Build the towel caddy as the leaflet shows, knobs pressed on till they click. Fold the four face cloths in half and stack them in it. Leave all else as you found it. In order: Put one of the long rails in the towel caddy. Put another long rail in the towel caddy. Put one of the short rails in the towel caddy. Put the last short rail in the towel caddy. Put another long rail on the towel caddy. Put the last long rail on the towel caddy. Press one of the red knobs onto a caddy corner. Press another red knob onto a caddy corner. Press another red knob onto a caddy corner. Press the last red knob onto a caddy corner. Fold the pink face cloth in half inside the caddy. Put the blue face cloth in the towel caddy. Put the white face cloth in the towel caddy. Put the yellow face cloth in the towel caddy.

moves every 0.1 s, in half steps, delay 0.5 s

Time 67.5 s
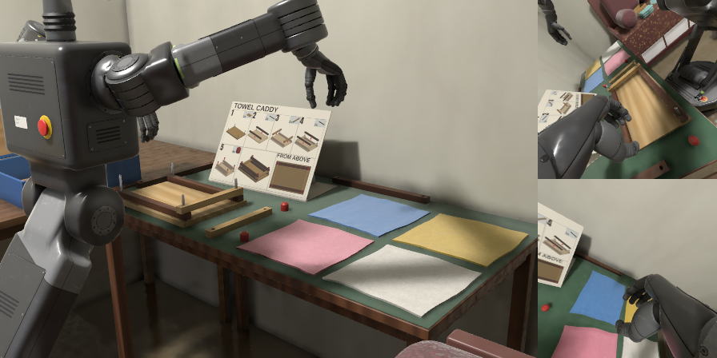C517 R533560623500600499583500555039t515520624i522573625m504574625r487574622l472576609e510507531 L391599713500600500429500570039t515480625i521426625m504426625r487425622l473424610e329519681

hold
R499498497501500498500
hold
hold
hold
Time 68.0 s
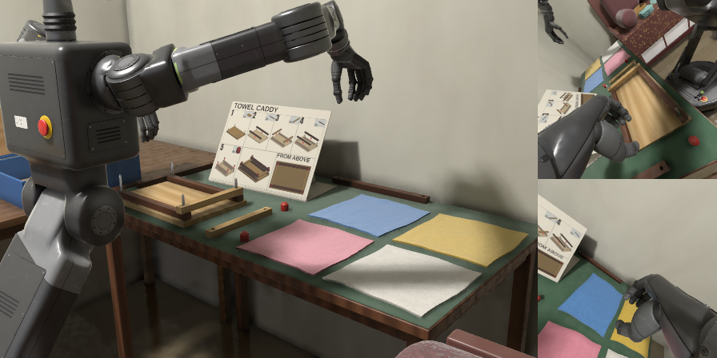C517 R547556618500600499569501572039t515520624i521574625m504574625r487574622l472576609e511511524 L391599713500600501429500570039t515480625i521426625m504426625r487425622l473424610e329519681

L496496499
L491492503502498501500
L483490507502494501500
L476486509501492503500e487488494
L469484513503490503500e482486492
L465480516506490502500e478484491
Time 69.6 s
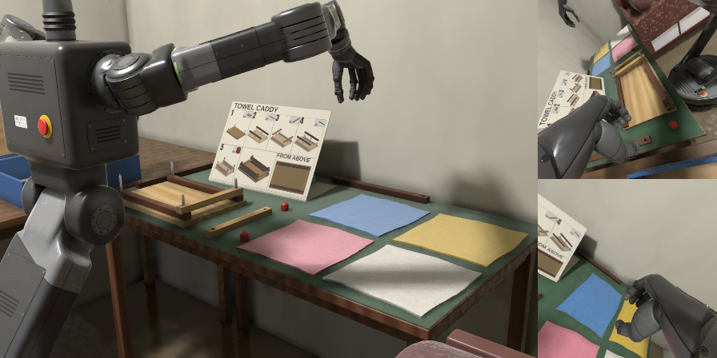C517 R547556618500600500569500572039t515520624i521574625m504574625r487574622l472576609e511511523 L372591720496600505416494553039t515480625i521426625m504426625r487425622l473424610e316514676

L451508488493476496500e451526469
L461514483492476493500e454532473
L471522480490478491500
L485526476489480490500
L500532473487484489500e471558480
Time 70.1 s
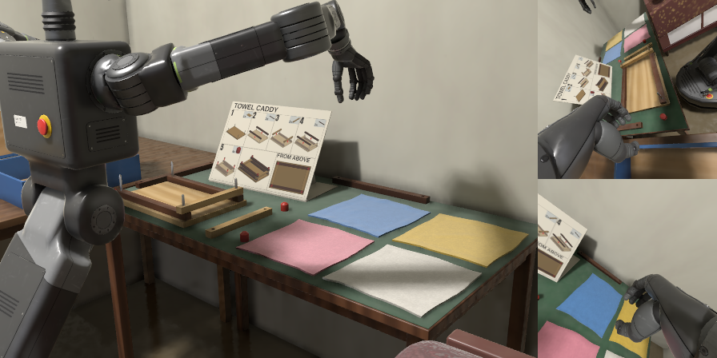C517 R547556618500600500569500572039t515520624i521574625m504574625r487574622l472576609e511511523 L356589722497600503406496534039t515480625i521426625m504426625r487425622l473424610e304515669

L518536470485486487500e482560484
L533538469483488486500e487564489
Re500502500 L549534465483492486500e497566495
L566532465484496484500e504568499
L583522466484500484500e517564507
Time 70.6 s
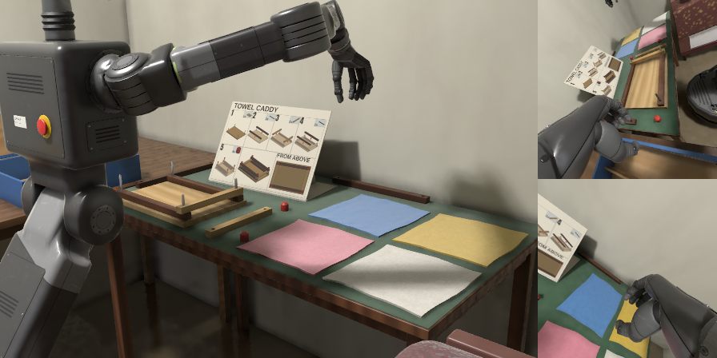C517 R547556618500600500569500572039t515520624i521574625m504574625r487574622l472576609e511511523 L349594717505600494401506515039t515480625i521426625m504426625r487425622l473424610e292524662

L596522462484504484500e527568513
L607510461486508485500e536560518
L615502455487510487500e546554525
L622490453491514489500e554548528
L623482451493516489500e561538532
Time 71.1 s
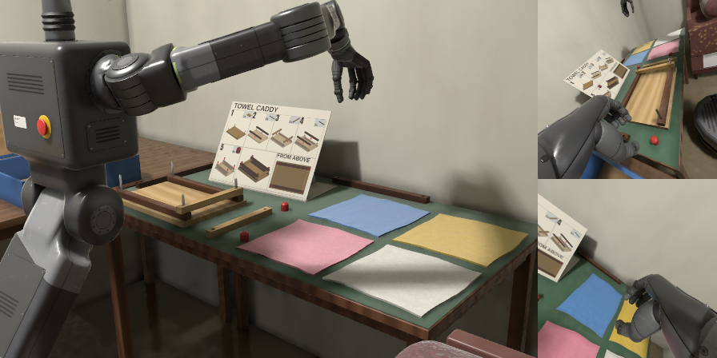C517 R547556618501600500569500572039t515520624i521574625m504574625r487574622l472576609e511511523 L361604708518596481402520506039t515480625i521426625m504426625r487425622l473424610e290541660

L624472448494520492500e570528537
L618466446498520493500e572518538
L616458441502522494500e574510537
L610454439503522497500e577498535
L602450436507522498500e579488536
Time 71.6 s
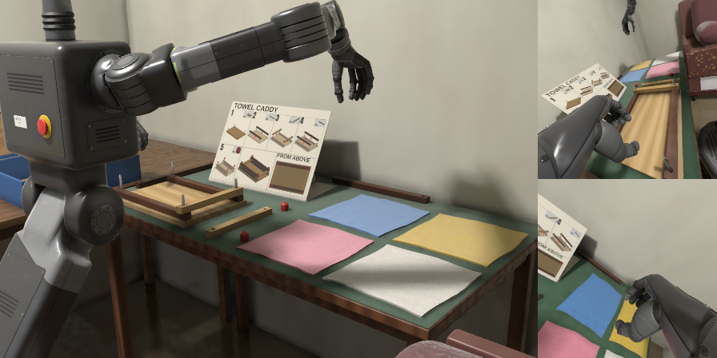C517 R547556618501600500569500572039t515520624i521574625m504574625r487574622l472576609e511511523 L390605697526591468406531512039t515480625i521426625m504426625r487425622l473424610e300556665

L592448437508522501500e576480531
L582450436512522502500e577472529
L572450439514520502500e572464525
L564452439516520503500e570460523
L556456444515518505500e563454518
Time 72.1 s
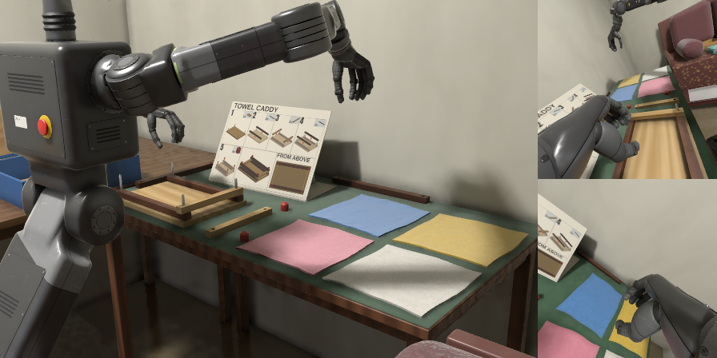C517 R547556618501600500569500572039t515520624i521574625m504574625r487574622l472576609e511511523 L420596683523590462411535530039t515480625i521426625m504426625r487425622l473424610e319560675

L549460446517516506500e563452514
L539464452518514504500e558450510
L531466455520514504500e548448507
L525470462519512506500e545450504
L521474467517510506500e542454501
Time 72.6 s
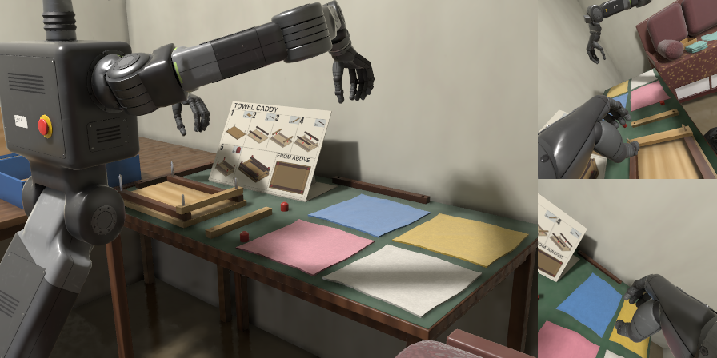C517 R547556618500600499569500572039t515520624i521574625m504574625r487574622l472576609e511511523 L440584667513594469418528550039t515480625i521426625m504426625r487425622l473424610e338552682

L517478472515508505500e534456498
L514482475516506503500e530460497
L511484480514506502500e528466497
L507486483511504504500e522472497
Re499496502 L504488487510504503500e520472498
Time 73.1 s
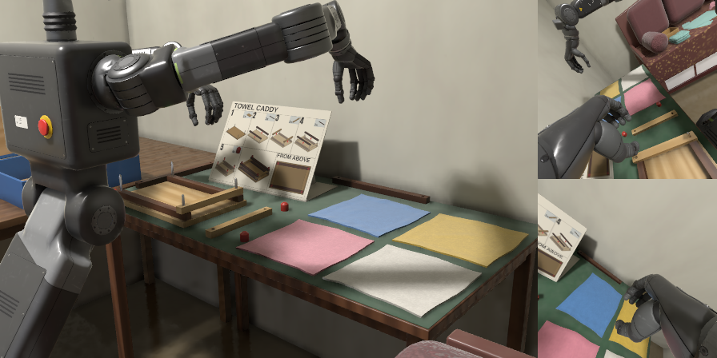C517 R547556618500600500569500572039t515520624i521574625m504574625r487574622l472576609e511512523 L449576657505599484424514563039t515480625i521426625m504426625r487425622l473424610e352539684

L503490490508502501500e514476496
L500492494506502500500
L497496495
L499496497502500501500
hold
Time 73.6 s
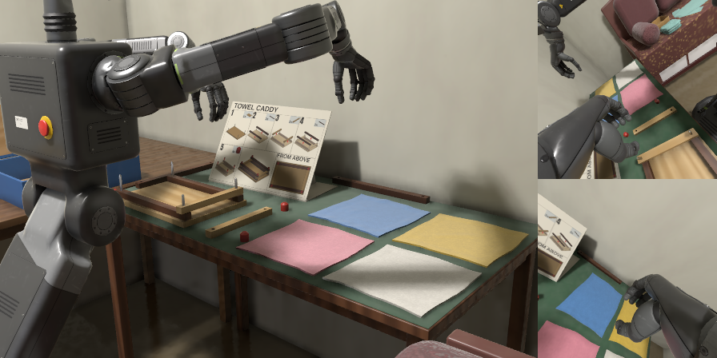C517 R547556618500600500569500572039t515520624i521574625m504574625r487574622l472576609e511512523 L453572652501600496427503568039t515480625i521426625m504426625r487425622l473424610e360530684

hold
hold
hold
L496498501
L493500502
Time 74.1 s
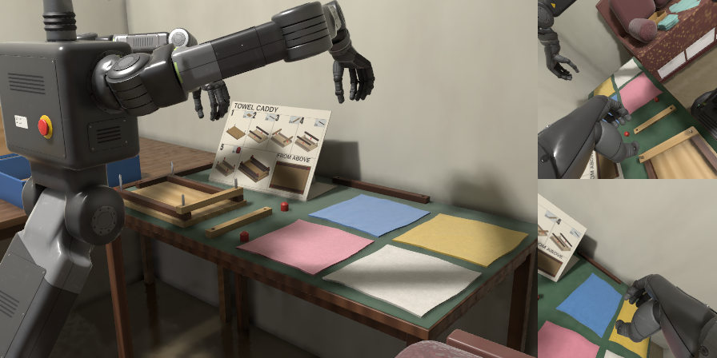C517 R547556618500600500569500572039t515520624i521574625m504574625r487574622l472576609e511511523 L454571651500600500427500569039t515480625i521426625m504426625r487425622l473424610e362526683

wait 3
R496500499 L498500499
R497508501e506524502 L498508499e506536502
R497522501e510550503 L498522499e507570504
R498538499e510568503 L497538501e509592505
R498550499e512576502 L497548501e511598506
R497556501499500502500e511580504 L498556499e511602504
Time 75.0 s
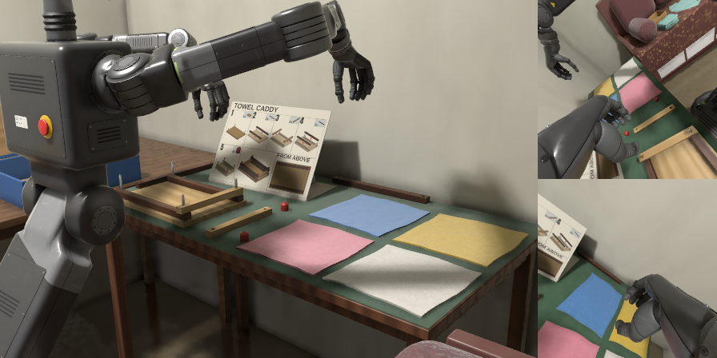C517 R547556618500600500569500572039t515520624i521574625m504574625r487574622l472576609e511511523 L453571651500600500427500569039t515480625i521426625m504426625r487425622l473424610e362526683

R498554499e511574504 L496554499e510590503
R498544499e510562503 L496544499499500502500e509572505
R498542499e510562503 L498542499e509568505
R496540501e510560503 L498540499e511566506
R497540501e510558503 L497540501e508566507
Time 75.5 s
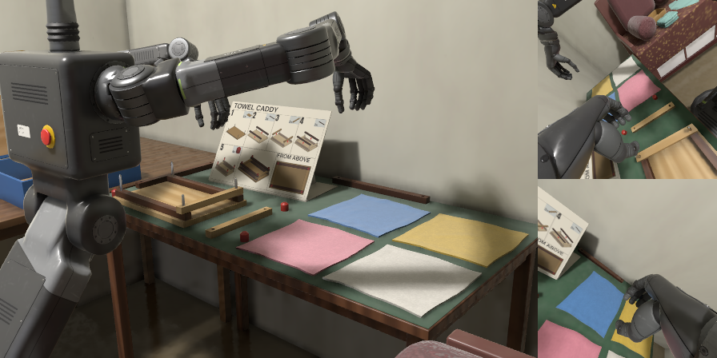C517 R547564618500600499569500572039t515520624i521574625m504574625r487574622l472576609e513523523 L453579651500600500427500569039t515480625i521426625m504426625r487425622l473424610e363543684

R497542501e510562503 L497544501e508570507
R496540499e510562503 L498542499e510568507
R496542499e511564504 L496542499e510570507
R498540499e511566506 L496542499e510572507
R498540499e511568506 L496542499e513574506
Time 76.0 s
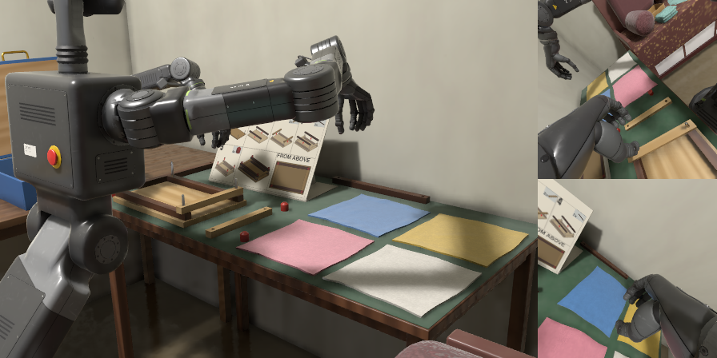C517 R548577618499600499569501572039t515520624i521574625m504574625r487574622l472576609e516541524 L453592651499600500427500569039t515480625i521426625m504426625r487425622l473424610e365563685

R496532499e511564506 L498534499e515568507
R494520498e510560507 L496522499501502498500e518560508
R494506498501500498500e508542507 Le515542505
R496498499e503520503
R496492499
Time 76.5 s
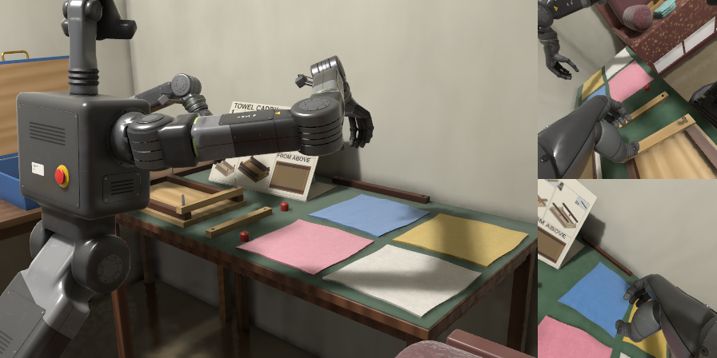C517 R548589618499600499569501572039t515520624i521574625m504574625r487574622l472576609e519557524 L453604651499600500427500569039t515480625i521426625m504426625r487425622l473424610e368581687

L497500497
hold
hold
L510502489
L523504474
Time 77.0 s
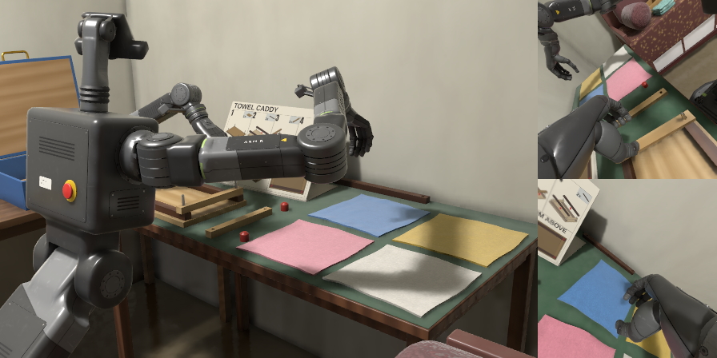C517 R548594618500600500569500572039t515520624i521574625m504574625r487574622l472576609e521569525 L453609651500600500428500569039t515480625i521426625m504426625r487425622l473424610e371594689

L539504458
L548506450
L551506445
L551508445
L550518449
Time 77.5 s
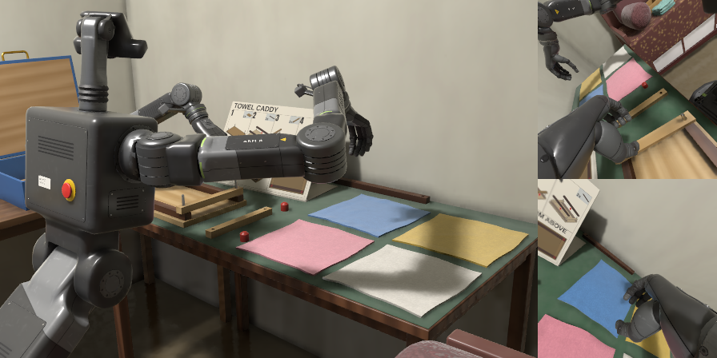C517 R547594618500600500569500572039t515520624i521574625m504574625r487574622l472576609e521569525 L454609650500600500428500569039t515480625i521426625m504426625r487425622l473424610e372594688

L544532453m500501500
L530552466
L517566478i500501500r500501500
L507576490
L504572495
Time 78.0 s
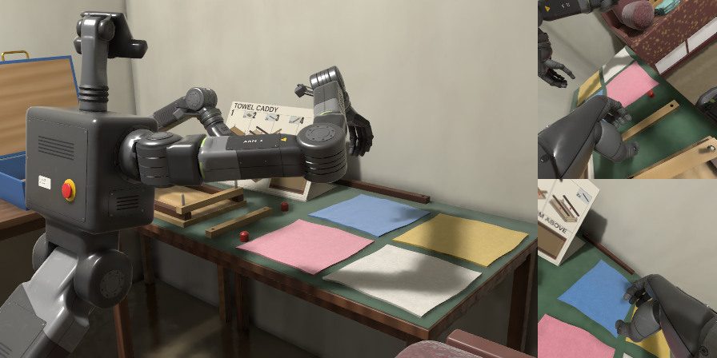C517 R547594618500600500569500572039t515520624i521574625m504574625r487574622l472576609e521569525 L466611638499600500428500569039t515480625i521426625m504426625r487425622l473424610e386594684

L501558498
L498538499
L498518499
hold
hold
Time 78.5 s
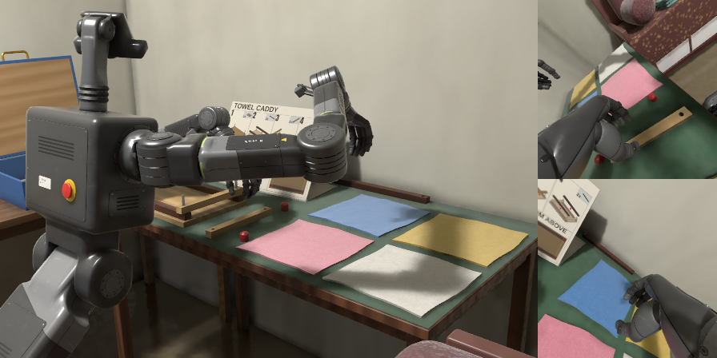C517 R547594618500600500569500572039t515520624i521574625m504574625r487574622l472576609e521569526 L474625630499600500428500569038t515480625i521427625m504427625r487426622l473424610e392601678

hold
Le499480510
Le497454522
Le497434528
Le498426525
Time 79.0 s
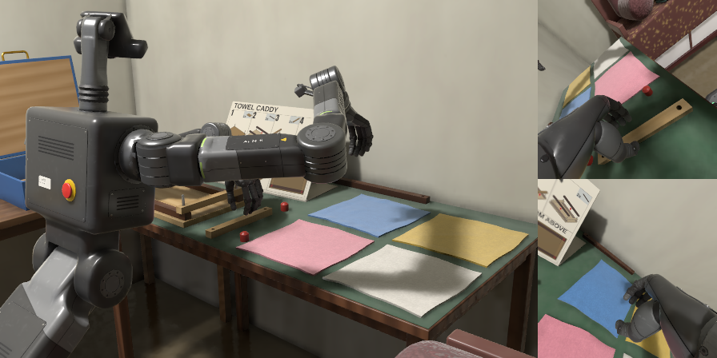C517 R547594618500600500569500572039t515520624i521574625m504574625r487574622l472576609e521569526 L475634630500600500428500569038t515480625i521427625m504427625r487426622l473424610e390606677

Le500424519
Le501426515
Le505426510
L496498499e506426506
Le506438502
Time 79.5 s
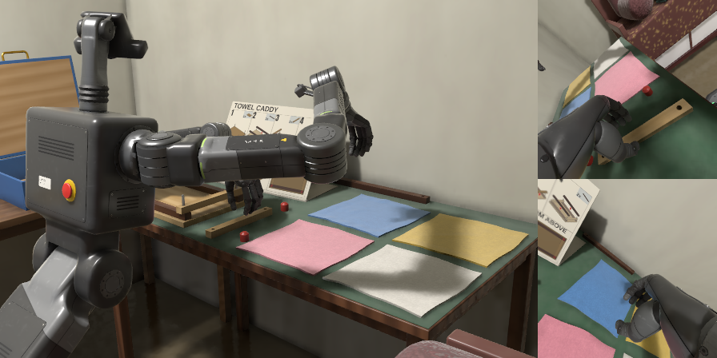C517 R547594618500600500569500572039t515520624i521574625m504574625r487574622l472576609e521569526 L475634630500600500428500569038t515480625i521427625m504427625r487426622l473424610e390598681

hold
L498498499
hold
hold
hold
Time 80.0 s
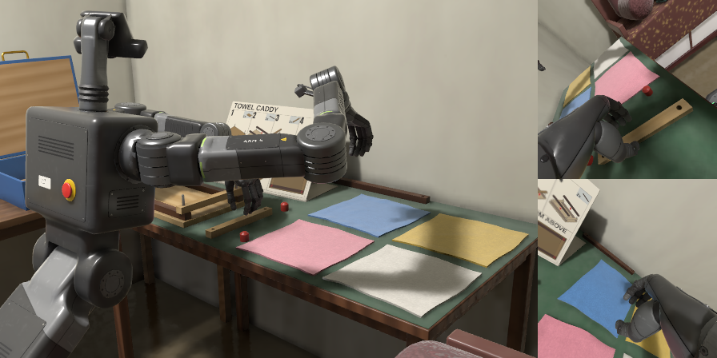C517 R547594618500600500569500572039t515520624i521574625m504574625r487574622l472576609e521569525 L475634630500600500428500569038t515480625i521427625m504427625r487426622l473424610e391579684

Lt500499500l500501500
L497502501
L497506501
L498508499
L496510499m500501500
L496510499
L496510499
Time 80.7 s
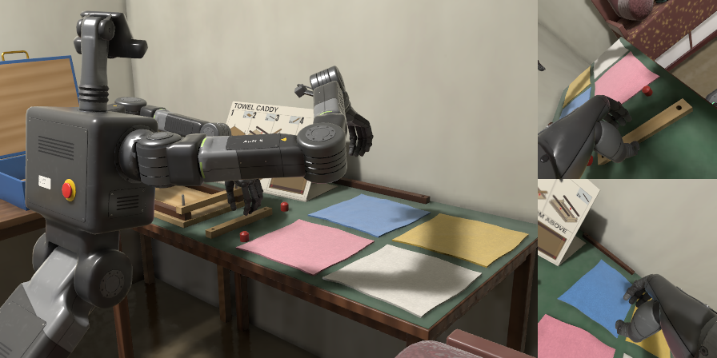C517 R547594618500600500569500572039t515520624i521574625m504574625r487574622l472576609e521569526 L475634630500600500428500569038t515480625i521427625m504427625r487426622l473424610e391575684

L498510499
L498510499t500499500r500501500
L498510499
L498510499
L497510501
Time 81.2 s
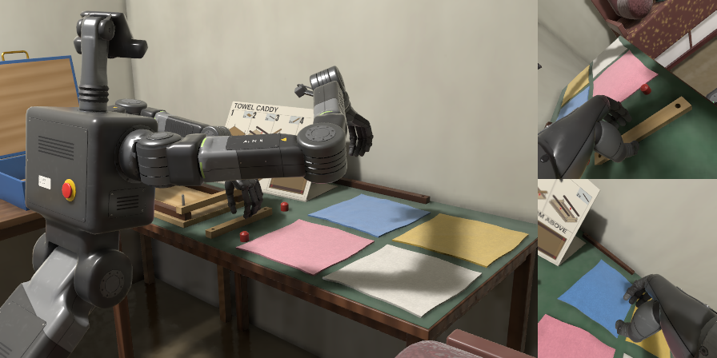C517 R547594618500600500569500572039t515520624i521574625m504574625r487574622l472576609e521569526 L475637630500600500428500569037t515479625i521427625m504427625r487426622l473425610e391576684

L496508501
L496508501
L498506499
L498504499
hold
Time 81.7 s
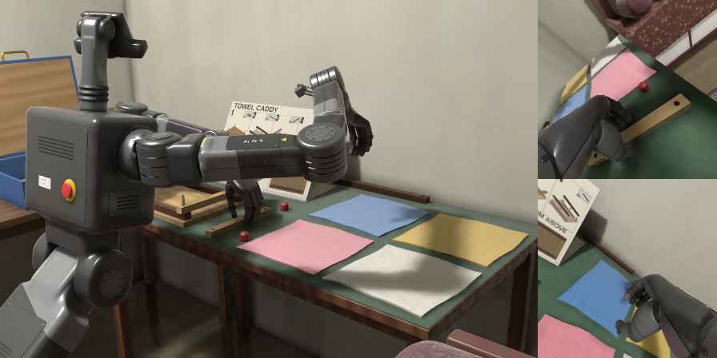C517 R547594618500600500569500572039t515520624i521574625m504574625r487574622l472576609e521569525 L475640629500600500428500569036t515479625i521427625m504428625r487427622l473425610e391578684

hold
hold
Lt500495500i500504500m500505500r500505500l500503500
hold
Lt500495500i500504500m500505500r500505500l500503500
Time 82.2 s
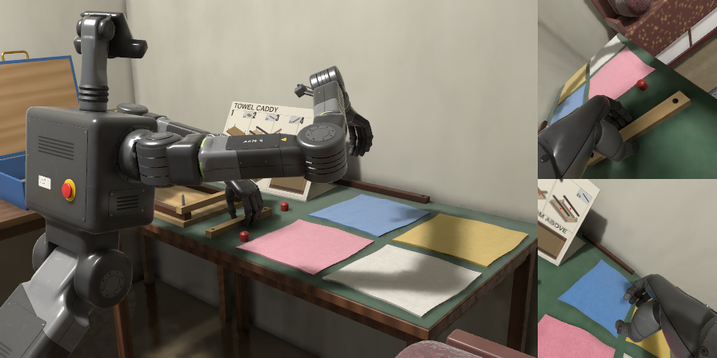C517 R547594618500600500569500572039t515520624i521574625m504574625r487574622l472576609e521569525 L475642629500600500428500569036t515479625i521427625m504428625r487427622l473425610e391580684

Lt500495500i500504500m500505500r500505500l500504500
Lt500495500i500504500m500505500r500505500l500504500
Lt500500499i500504500m500505500r500505500l500505500
Lt500501500i500505500m500501500r500505500l500505500
Lr500500499l500505500
Li500505500r500499500l500506500
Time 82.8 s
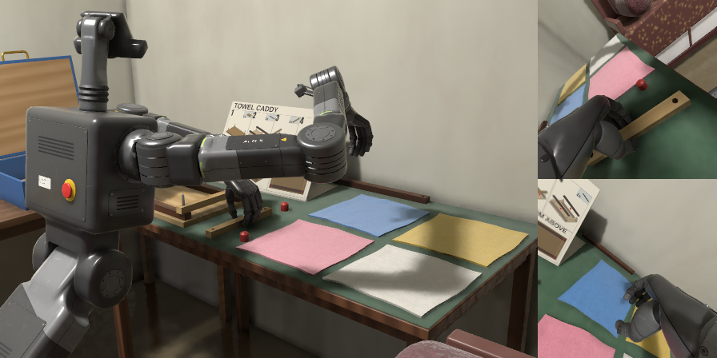C517 R547594618500600500569500572039t515520624i521574625m504574625r487574622l472576609e521569525 L475642629500600500428500569027t515474625i521431625m504433625r487433622l473428610e391580684

Lt500497500i500501500m500501500r500501500l500506500
Lt501486496i500505498m500504498r500501500
Lt502475492i500511496m500507497r501503499
Lt503469488i500515494m500509496r501505498
Lt502472489i499516494
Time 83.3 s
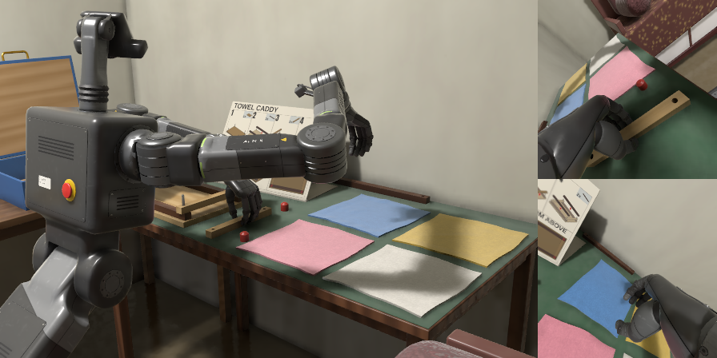C517 R547594618500600500569500572039t515520624i521574625m504574625r487574622l472576609e521569525 L475642629500600500428500569023t515474625i521437625m504436626r487437622l473436610e391580684

Lt502472489i499517494m501509497r500504499l500501500
Lm501509497
hold
Lr500504499
hold
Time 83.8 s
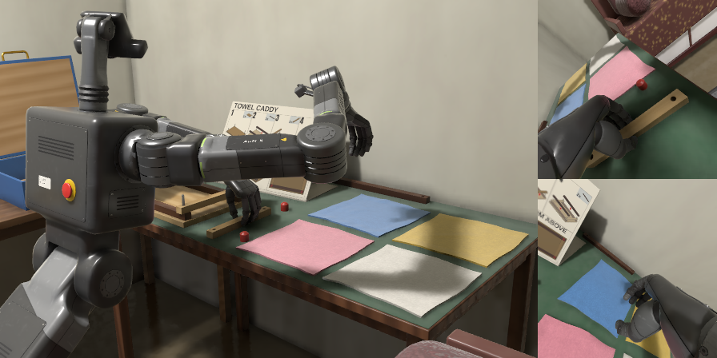C517 R547594618500600500569500572039t515520624i521574625m504574625r487574622l472576609e521569526 L475642630500600500428500569018t516471624i521437625m504438625r488438621l472441610e391580684

hold
L498482499e502484501
L498462499
L498442499
L496430499
L498426499
L497424501e498460499
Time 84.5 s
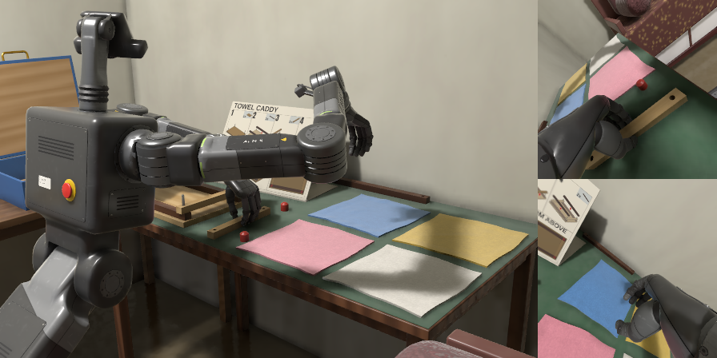C517 R547594618500600500569500572039t515520624i521574625m504574625r487574622l472576609e521569525 L475642629500600500428500569018t516471624i521437625m504438625r487438622l472442610e391580684

L494426504e494458500
L489428509
L477438520t500472489i499518493r501504499
L464454533
L452472543
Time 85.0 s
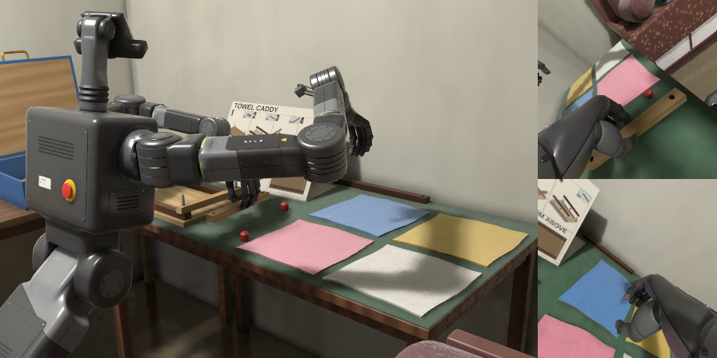C517 R547594618500600500569500572039t515520624i521574625m504574625r487574622l472576609e521569525 L475629629500600500428500569018t516470624i521437625m504438625r487439622l472442610e391572685

L448488550
L446496550500502500500e444506518
L446498550e443504515
L446498550e439506514
L446498550500502500500e437510511
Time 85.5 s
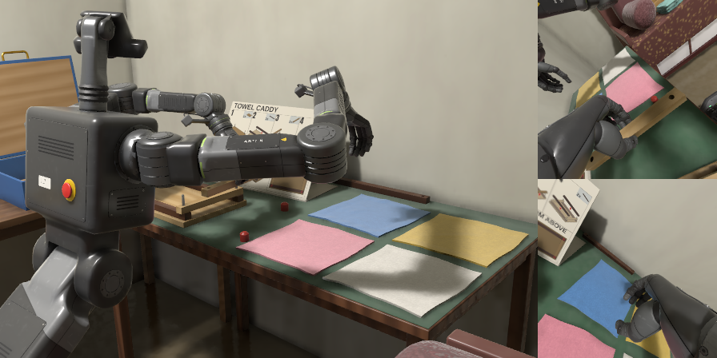C517 R547594618500600500569500572039t515520624i521574625m504574625r487574622l472576609e521569525 L471613633500600500428500569018t516470624i520437625m504438625r488439622l472442610e385564686

L445498552
L445498552502502501500
L445498552t499473489
L446498550500502500500
L446498550e444506499
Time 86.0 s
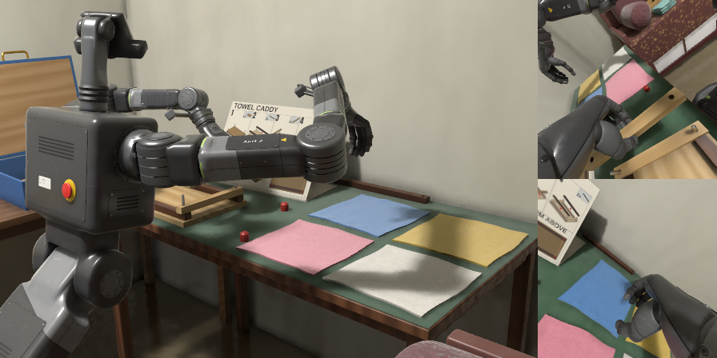C517 R547594618500600500569500572039t515520624i521574625m504574625r487574622l472576609e521569525 L457611646500600500428500570018t516471624i520437625m504438625r488439622l472442610e369565691

L445498552500502500500e444504497
L448496550e451504495
L448498550e454504494
L446498550499502502500
L446498550
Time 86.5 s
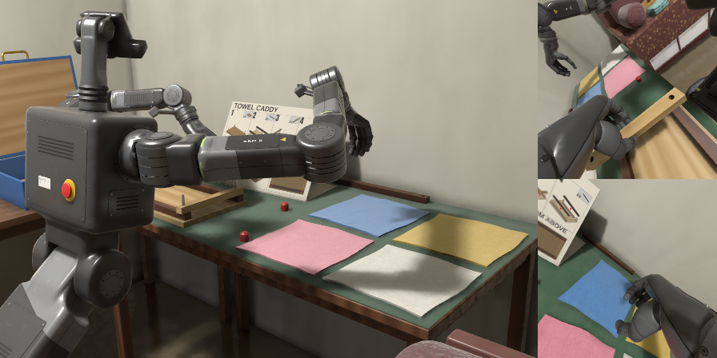C517 R547594618500600500569500572039t515520624i521574625m504574625r487574622l472576609e521569525 L444611660501600501430500571018t516471624i520437625m504438625r488439622l472442610e353569692

L448496550500502500500
L448498550
L446498550502502501500
L446498550
L447498548e468498490
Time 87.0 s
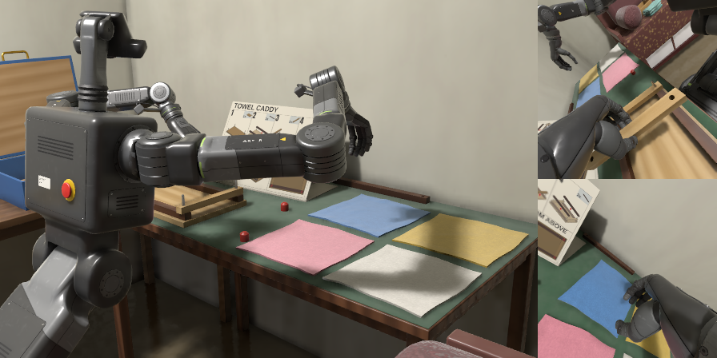C517 R547594618500600500569500572039t515520624i521574625m504574625r487574622l472576609e521569525 L430611673501600500430500572018t516471624i520437625m504438625r488439622l472442610e339570691

L448498550500502500500e472494489
L448498550
L448498550
L446500550
L449500549502502501500
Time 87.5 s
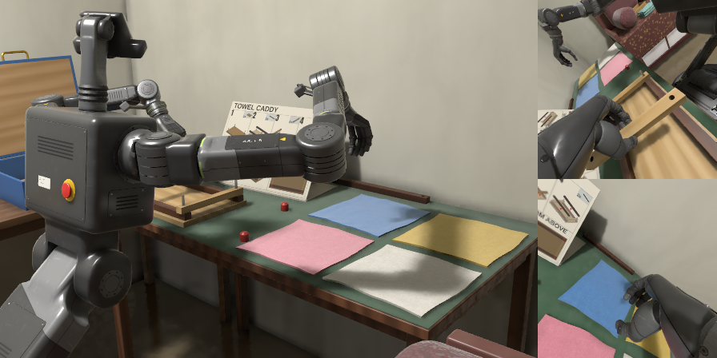C517 R547594618500600500569500572039t515520624i521574625m504574625r487574622l472576609e521569525 L417611686501600501432500573018t516471624i520437625m504438625r488439622l472442610e329572688

L450510545
L458520539t498473490r500505498
R499498497 L473526525
L489526507
hold
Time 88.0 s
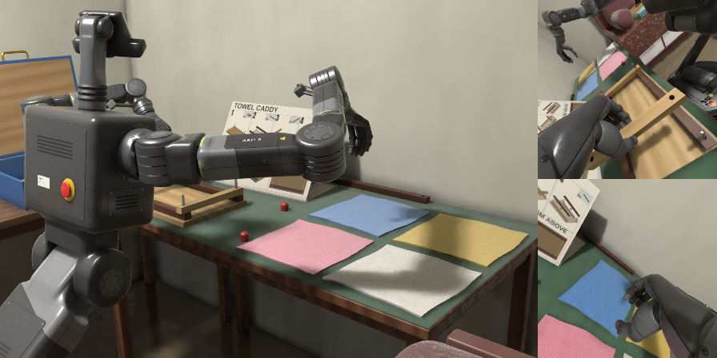C517 R547594618500600500569500572039t515520624i521574625m504574625r487574622l472576609e520569525 L404611699501600500432501574018t516471624i520437625m504438625r488439622l472442610e322572685

L501504496
hold
hold
hold
hold
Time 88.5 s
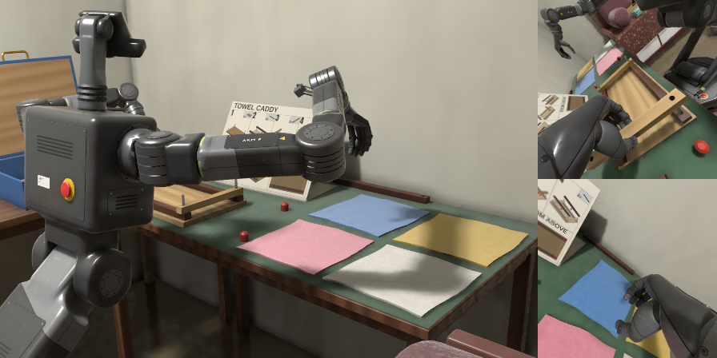C517 R547594618500600500569500572039t515520624i521574625m504574625r487574622l472576609e520569525 L395617708501600501433500574018t515471624i520438625m504438625r487439622l472442610e319574684

hold
L501496498
L503496499
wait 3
L499498497
hold
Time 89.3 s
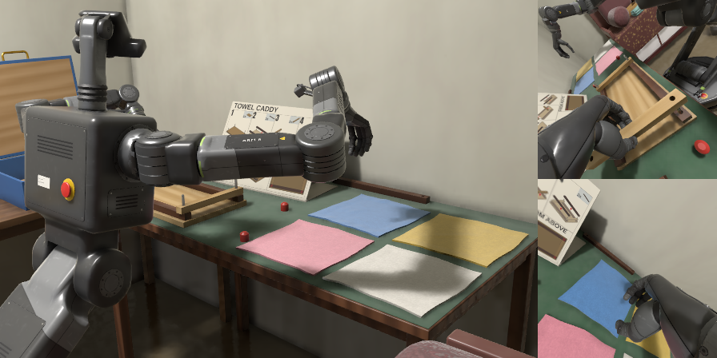C517 R547594618500600500569500572039t515520624i521574625m504574625r487574622l472576609e520569525 L395618708501600501433500574018t515471624i520438625m504438625r487439622l472442610e319574684

L499500496497502501500
L499502496
L499502496
L499500497
L499500497
L499502497
L499504497
L499506497
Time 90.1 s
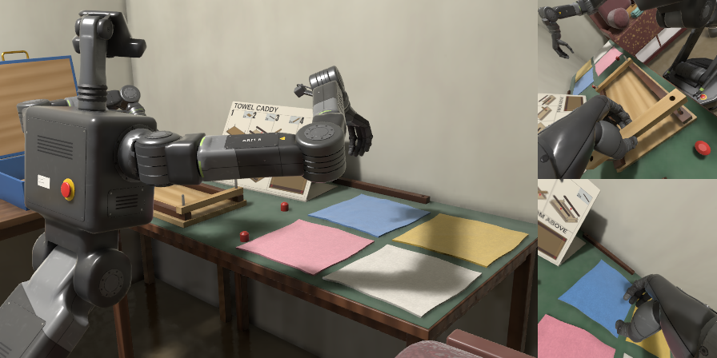C517 R547594618500600500569500572039t515520624i521574625m504574625r487574622l472576609e520569525 L396618707500600500433500575018t515471624i520438625m504438625r487439622l472442610e320574685

L498506499
L500504500
L501504498
L499504497
L499504497
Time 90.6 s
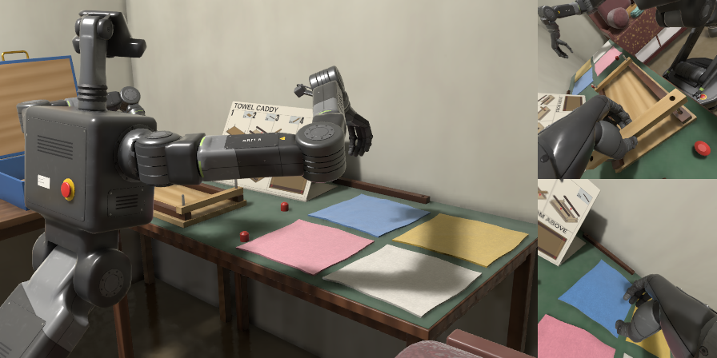C517 R547594618500600500569500572039t515520624i521574625m504574625r487574622l472576609e520569525 L396619707500600500434500575018t515471624i520438625m504438625r487439622l472442610e319574684

L499504497
L501506498
L499506497
L499508497
L499508497
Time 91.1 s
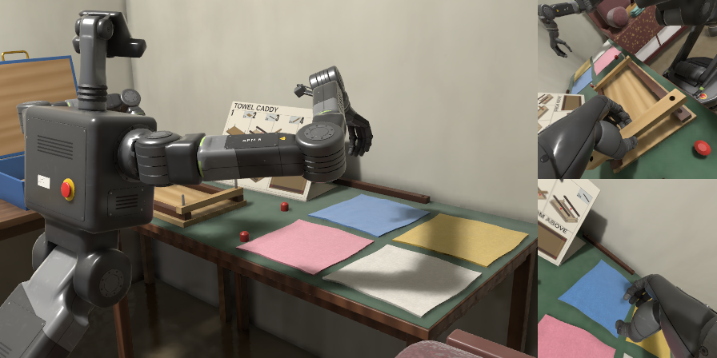C517 R547594618500600500569500572039t515520624i521574625m504574625r487574622l472576609e520569525 L396621707500600500434500575018t515471624i520438625m504438625r487439621l472442610e319575684

L500508500
L500508500
L499508497
L499508497
L499508497
